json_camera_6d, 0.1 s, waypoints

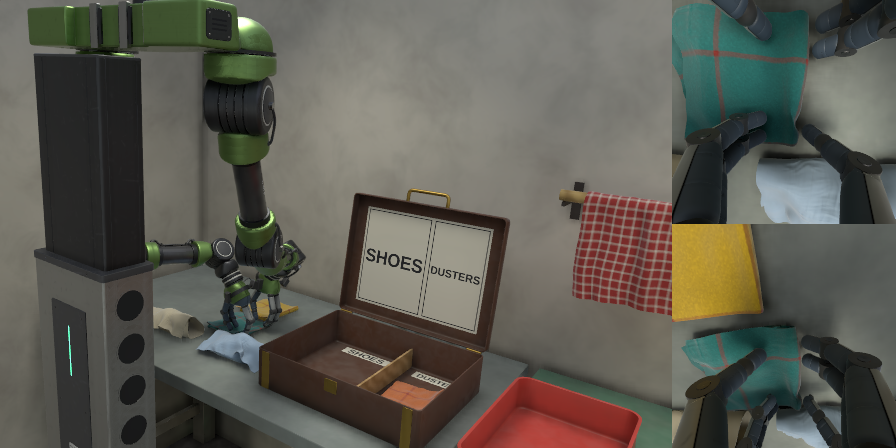R -231 296 1826, -17 97 16, 78 24 -58, 38, tips 0 -28 145, 12 27 146, -12 27 147. L -291 311 1752, 0 93 37, 78 24 -58, 38, tips 0 28 146, 12 -27 146, -12 -27 147. Base. Camera 1532, 5 -97 -23
{"right": {"position": [-0.231, 0.296, 1.826], "rotation": [0.607, -0.026, 0.795, 0.776, 0.236, -0.585], "gripper": 0.038, "thumb": [0.000, -0.028, 0.145], "index": [0.012, 0.027, 0.146], "middle": [-0.012, 0.027, 0.147]}, "left": {"position": [-0.291, 0.311, 1.752], "rotation": [0.629, -0.286, 0.723, 0.778, 0.236, -0.583], "gripper": 0.038, "thumb": [0.000, 0.028, 0.146], "index": [0.012, -0.027, 0.146], "middle": [-0.012, -0.027, 0.147]}, "base": [0.000, 0.000, 0.000]}

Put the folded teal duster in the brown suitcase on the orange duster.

{"right": {"position": [-0.232, 0.305, 1.828], "rotation": [0.607, -0.028, 0.795, 0.776, 0.237, -0.584], "gripper": 0.038, "thumb": [0.000, -0.028, 0.145], "index": [0.012, 0.027, 0.146], "middle": [-0.012, 0.027, 0.146]}, "left": {"position": [-0.291, 0.320, 1.754], "rotation": [0.630, -0.284, 0.723, 0.776, 0.233, -0.585], "gripper": 0.038, "thumb": [0.000, 0.028, 0.146], "index": [0.012, -0.027, 0.146], "middle": [-0.012, -0.027, 0.147]}, "base": [0.000, 0.000, 0.000]}
